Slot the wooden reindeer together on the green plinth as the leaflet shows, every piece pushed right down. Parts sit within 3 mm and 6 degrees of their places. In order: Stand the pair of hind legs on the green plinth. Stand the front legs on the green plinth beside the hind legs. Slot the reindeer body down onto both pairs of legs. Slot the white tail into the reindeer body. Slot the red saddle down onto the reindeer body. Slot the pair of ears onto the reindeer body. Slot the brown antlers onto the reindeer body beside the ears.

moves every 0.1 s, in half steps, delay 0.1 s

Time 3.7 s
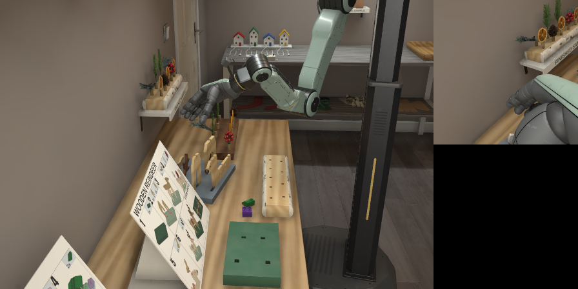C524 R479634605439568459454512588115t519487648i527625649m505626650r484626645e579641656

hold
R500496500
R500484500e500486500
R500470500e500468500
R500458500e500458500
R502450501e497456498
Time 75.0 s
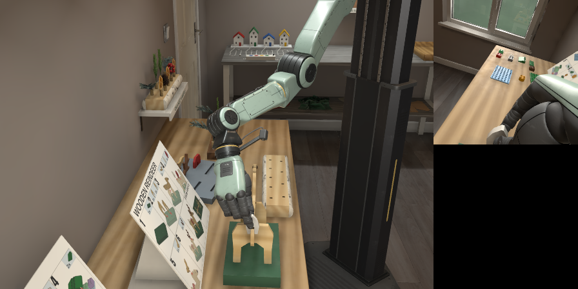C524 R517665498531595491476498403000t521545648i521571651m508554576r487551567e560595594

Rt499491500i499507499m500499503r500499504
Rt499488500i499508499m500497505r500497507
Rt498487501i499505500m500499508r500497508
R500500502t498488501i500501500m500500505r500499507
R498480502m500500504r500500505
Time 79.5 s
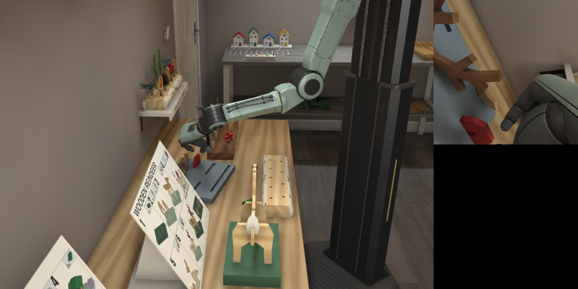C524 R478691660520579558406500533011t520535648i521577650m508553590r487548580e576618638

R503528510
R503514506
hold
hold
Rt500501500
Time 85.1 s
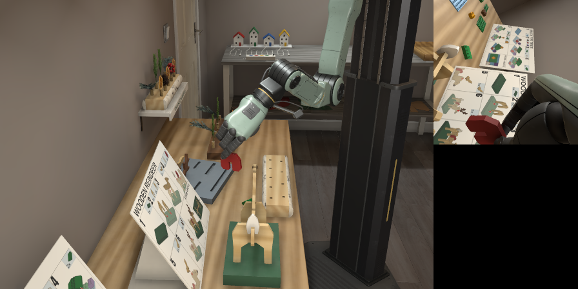C524 R505637536450583526453499412000t519544648i522567650m508554576r487551567e589617616

R550548431494464503500
R546560446494464504500
R531564467494470504500
R517558487494478504500
R506536497496488502500
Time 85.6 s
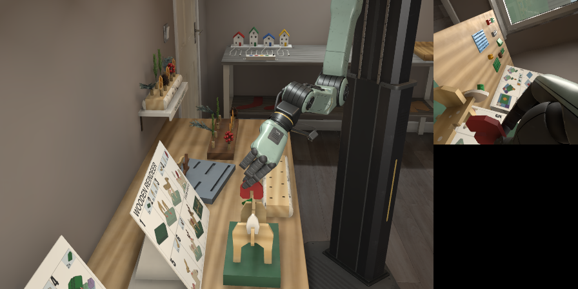C524 R518651517441581504485494401000t519544648i522567650m508554576r487551567e594619619

R500514502
hold
hold
R500504502
R502510502502500500500
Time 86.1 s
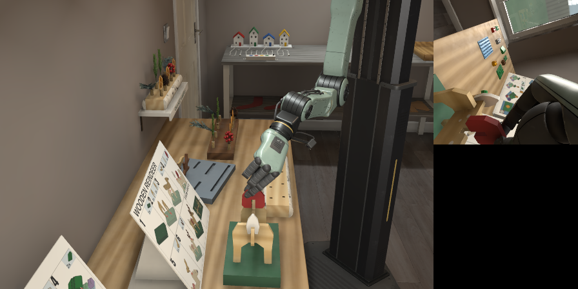C524 R518654517441581501488493401000t519544648i522567650m508554576r487551567e595620621

R502512502
R500514500
R500516500
R500518500
R500522502
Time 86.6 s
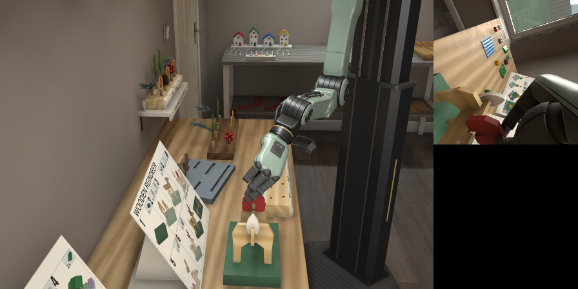C524 R518658517441581502488494401000t519544648i522567650m508554576r487551567e595620621

R500526502
R500526500
R500524500500498502500
R500518500
R502516500500500500500
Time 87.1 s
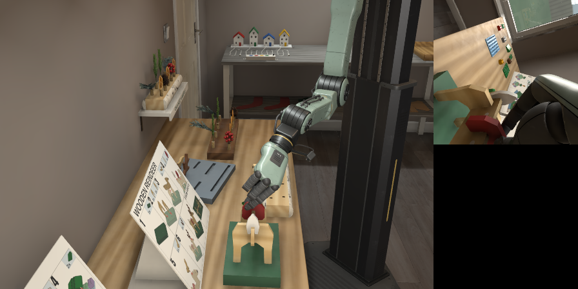C524 R518664517440580502489494401000t519544648i522567650m508554576r487551567e595620621

hold
R500502500
hold
hold
Rt502506498i501493497
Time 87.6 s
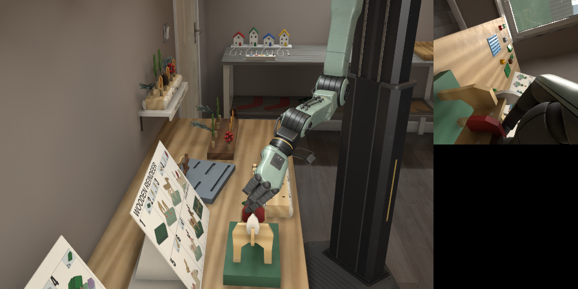C524 R518666517440580502489494401000t519544648i522567650m508554576r487551567e595620621

Rt501502499i501498499
Rt500499500i500501500
hold
Rt500499500i499501500
Rt500499500
Rt500497500i499503500
Rt500493500i499507500m500498503r500499504
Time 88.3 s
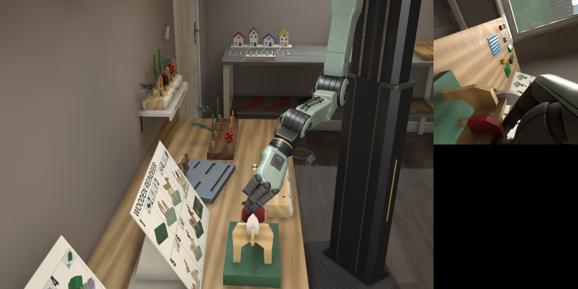C524 R518666517440580502489494401000t519542648i521569650m508554576r487551567e595620621

Ri499507500m500500505r500499506
Rm500499509r500499507
Rm500499508r500499507
Rt501500500m499501505r500499506
R502496500m499500503r500499505
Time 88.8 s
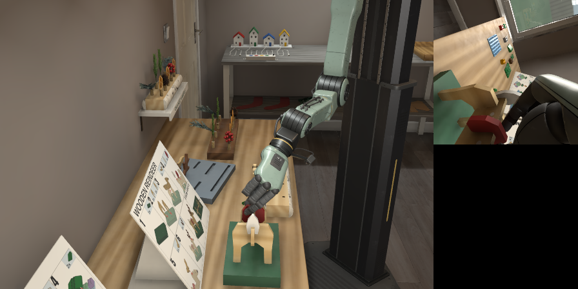C524 R518666517440580502489494401010t519536648i521577650m509552584r487550575e595620621

R508476499m500500503
R514454501500502500500t500499500i500501500m500500502r500499501
R518432502500508500500m500500502
R519420508500516500500m500500502
R506418522500526500500
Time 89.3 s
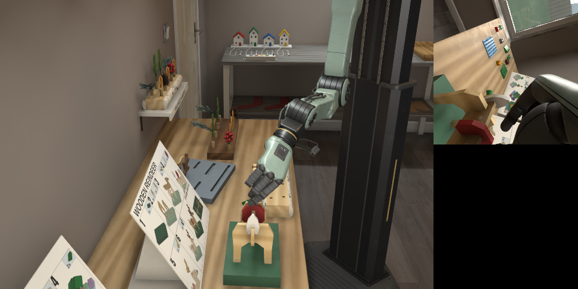C524 R521657517440580503486494401011t519535648i521578650m508553588r487548580e596620621

R489424539500532498500
R469444559500534496500
R454466576500536496500
R445486585500534496500
R443498585500532496500
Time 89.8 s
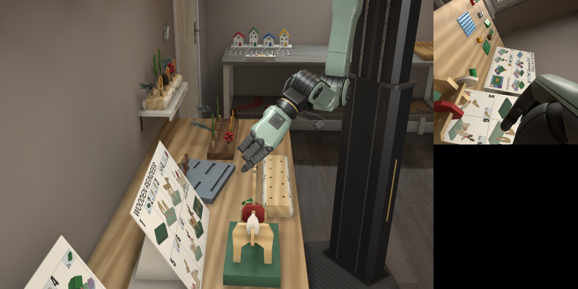C524 R517640531446582519459493409011t519535649i521578650m508552590r487548579e596620621

R443506587500530498500
R445510585498528498500
R445514587498526498500
R445516589500524498500
R447516589500524498500
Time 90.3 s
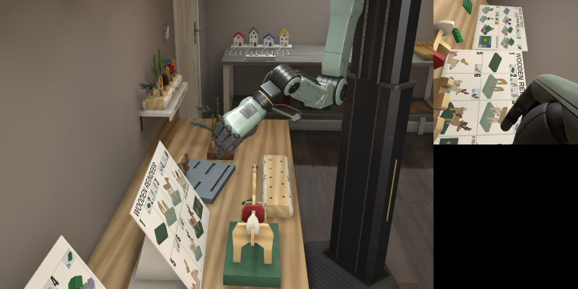C524 R502642555455584530436493424011t519535649i521578650m508552590r487548579e595621627

R447516587500524496500
R449518587500524498500
R451520586498524498500
R453522588498524498500
R454520590500524498500
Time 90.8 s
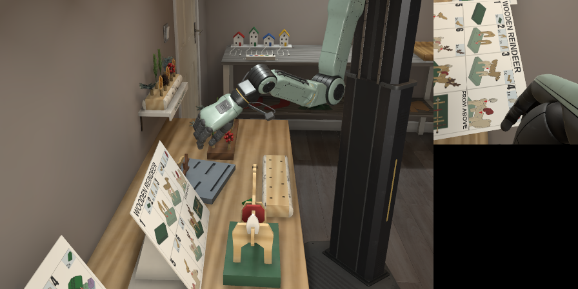C524 R487648582467586538419494442011t519535649i521578650m508552590r487548579e593622633

R456522590500524498500
R455522588500524498500
R457524588500524500500
R460526590500526500500
R462528592500526500500
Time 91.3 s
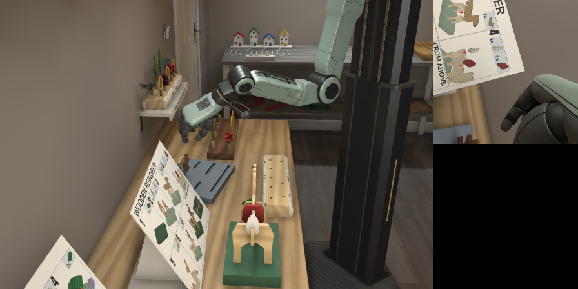C524 R476653605477587543408496461011t519535649i521578650m508552590r487548579e590621635

R464530589500526500500
R464534589500528498500
R466536589500528498500
R469542589500530500500
R471546585502530500500
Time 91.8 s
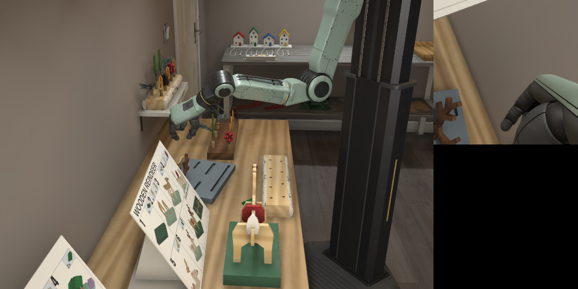C524 R467663631491588546401498486011t519535649i521578650m508552590r487548579e583620638

R475554582502532500500
R480562576502534500500
R485568563504532498500
R491572553504530498500
R495566539504528500500
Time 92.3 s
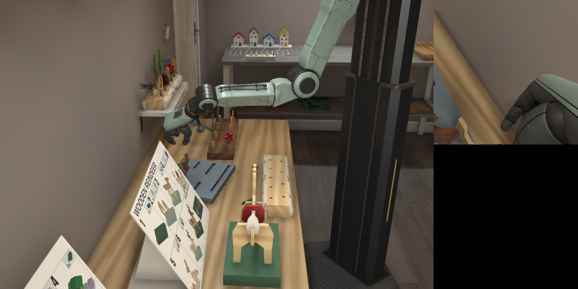C524 R461678653508588547401499517011t519535649i521578650m508552590r487548579e572616639

R500558524504522500500
R501536512502512500500
R500512502500504500500
hold
hold
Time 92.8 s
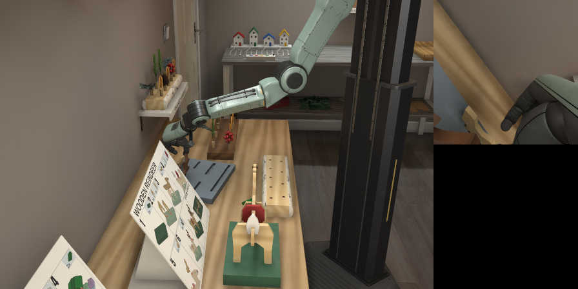C524 R461691659517587547406500534011t519535649i521578650m508552590r487548579e562612639

R502520504
R503538510
R503538510
R501528508
R502516504
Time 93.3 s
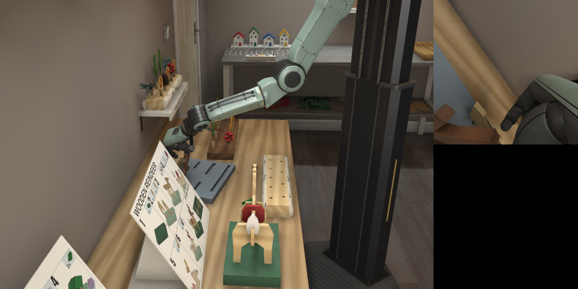C524 R462697661517587547406500533011t519535649i521578650m508552590r487548579e560611639

hold
hold
Rt500501500i500497500
Rt500505500i500494500
hold
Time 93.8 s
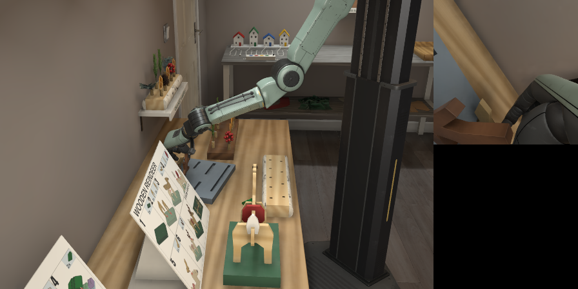C524 R462699661517587547406500533011t519535649i521578650m508552590r487548579e560611639

Rt500504500i501494500
Rt500504500i501494500
Rt500504500i501494500
Rt500504500i501494500
Rt500504500i501495500
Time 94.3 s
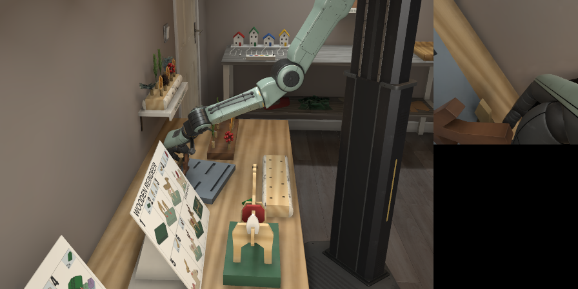C524 R462699661517587547406500533000t520541649i522568651m508552590r487548579e560611639

Rt500502499i500496498
Rt501506498i501492497m500500497r500500498
Rt501510496i502489495m500499496r500500496
Rt501510497
Rt501510497m500500496r500500496
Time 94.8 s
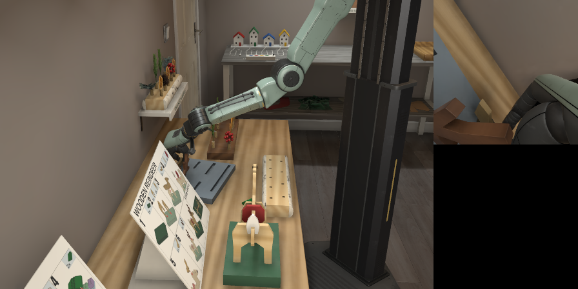C524 R462699661517587547406500533000t520543648i522566650m508552587r487548577e560611639

R500488500m500500496r500500497
R500474500i501489497m500500496r500500497
R502462500m500500496r500501497
R502458500
R500472500m500500496r500501497
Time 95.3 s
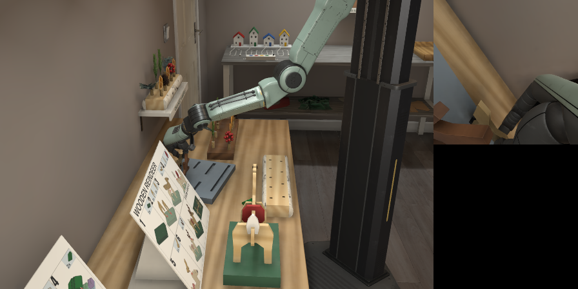C524 R462693661516587547406500533000t519543648i522566651m508552581r487549572e564613639

R500490500
Rm500501497r500501497
hold
R502496498
R503468494498496502500m500501499r500502499
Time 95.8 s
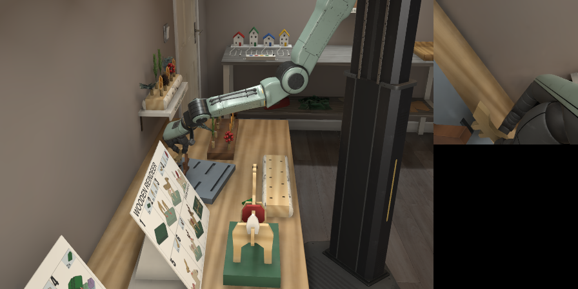C524 R462690661517587547406500533000t519543648i522566651m508553577r487550568e564613639

R505440490496490502500
R512426477494484503500
R517424464494480503500
R520424452496476502500
R525422440498470500500
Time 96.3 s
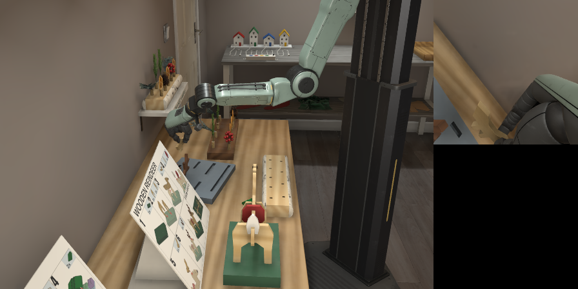C524 R464675656509589545403498522000t519543648i522566651m508554576r487552567e574617640

R532426429498466500500
R536432423498464500500
R537440419500464500500
R537444417500462500500
R539450412498462500500
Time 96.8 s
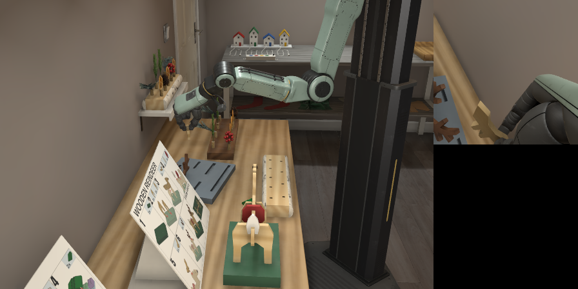C524 R472655636493589544401497490000t519543648i522566651m508554576r487552567e587621640

R540456410498462500500
R540460408500462500500
R542464408500464500500
R544468406500464500500
R544474406500462500500t503510497
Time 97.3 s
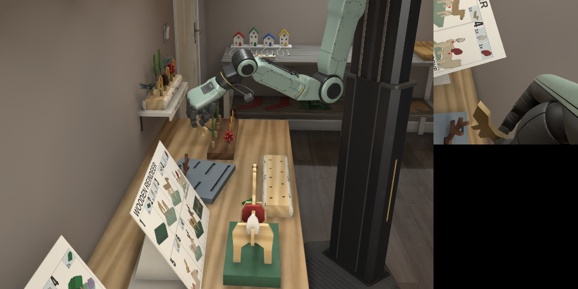C524 R483642612476589539410496456000t519543648i522566651m508554576r487552567e594622639

R546478404498462500500
R546480404498462500500
R546484404500464500500
R546488404500464502500
R546492402498464502500
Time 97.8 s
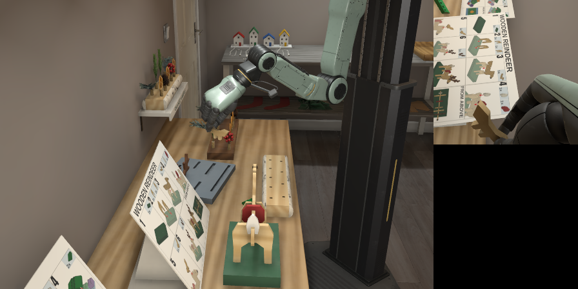C524 R495636585463588529431495427000t519543648i522566651m508554576r487552567e597623637

R546494404498464500500
R546498404498464500500
R546504404498464500500
R546508404498464500500
R546514404498464500500
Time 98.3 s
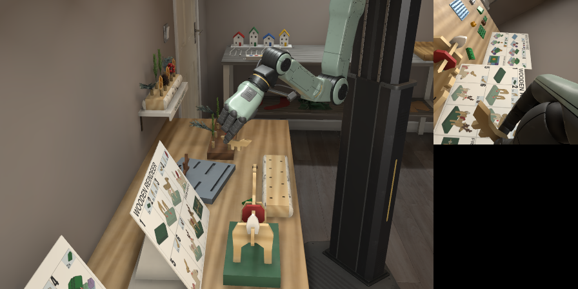C524 R508635555453587513463494407000t519543648i522566651m508554576r487552567e596622632

R541520416498468498500
R531526437498474496500
R519522460498482498500
R507512483498490498500
R502504496
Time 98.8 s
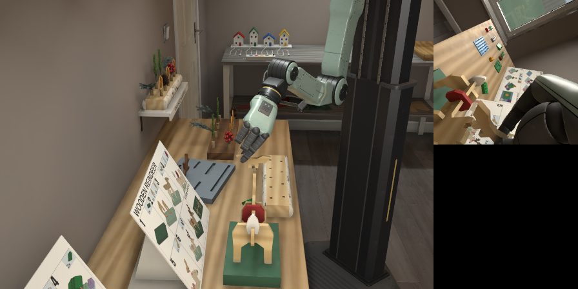C524 R517640538452588502485494401000t519543648i522566651m508554576r487552567e595621629

hold
hold
R500506502
R502510504500498500500
R502512502
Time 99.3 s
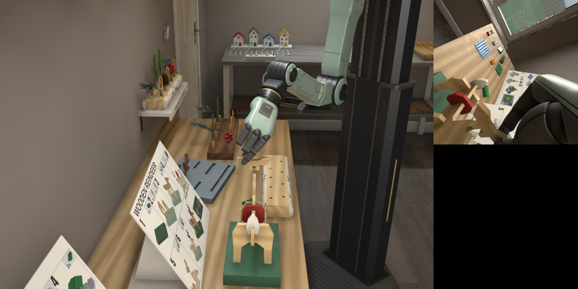C524 R517640537452588500486493401000t519543648i522566651m508554576r487552567e595622629

R500512500
R500514500
R500516500
R500518500
R500518500
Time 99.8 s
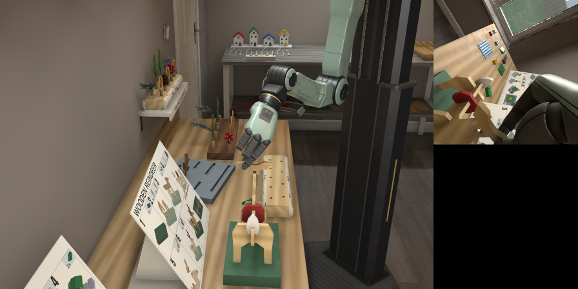C524 R517644538452588500487493401000t519543648i522566651m508554576r487552567e596622631

R500518500
R500514500
R500506500
hold
hold
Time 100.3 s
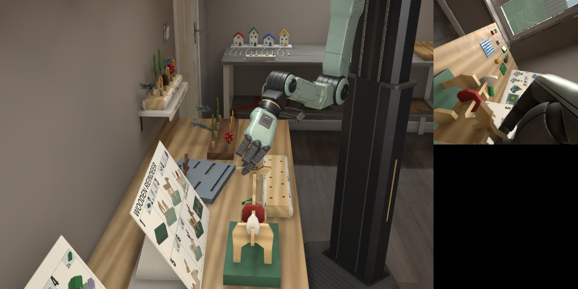C524 R517648538452588500487493401000t519543648i522566651m508554576r487552567e597622631

Rt502505499i501495498
Rt499500500i500499500
Rt500499500i500501500
hold
Rt501499500i500501500
Ri500501500
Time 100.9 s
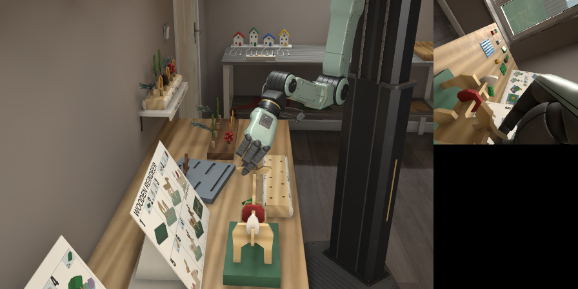C524 R517648538452588500487493401000t519541648i522567651m508554576r487552567e597622631

Rt500495500i499505500m500500501r500500501
Rt500492500i499510499m500501504r500498505
Rt500493500i499509499m500500506r500499506
Rt500497500i499505500m500500506r500499506
Rt500501500m500496507r500499506
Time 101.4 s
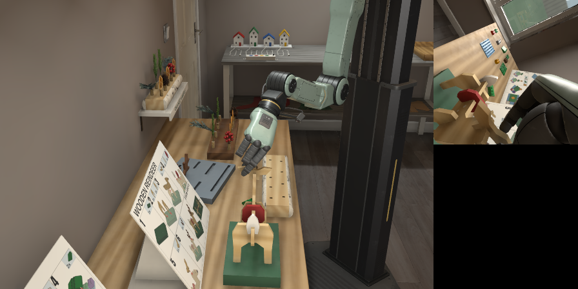C524 R517648538452588500487493401012t519534648i521575650m508554580r487551571e597622631

Rm500497506r500498505
R502492502m500499505r500498505
R506478501
R508468499m500501502
R508468499
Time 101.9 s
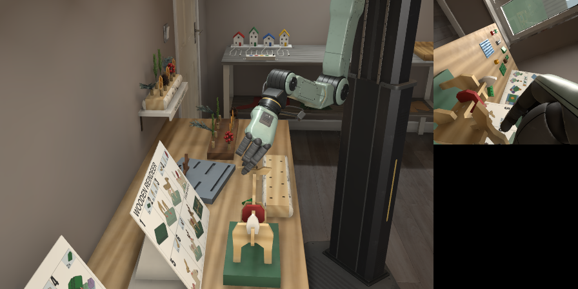C524 R518646538452588500487493401010t519535648i520577651m508552588r487548579e597622631

R506476499
hold
hold
R500500500
hold
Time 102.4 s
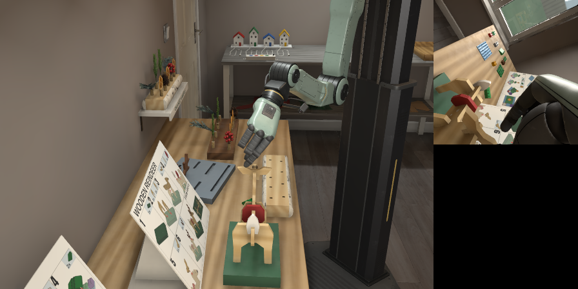C524 R519641538452588500487493401010t519535648i520577651m508552589r487548580e597622630

Rt500499500i500502500m499500501
Rt500489502i500514502m499499511r500499506
Rt500472503i502531502m498514538r499503531
Rt500461501i502537500m497549556r498526557
Rt501463497i506533497m498565547r496569557
Ri506520496m499553521r498568535
Rm500528502r500551508
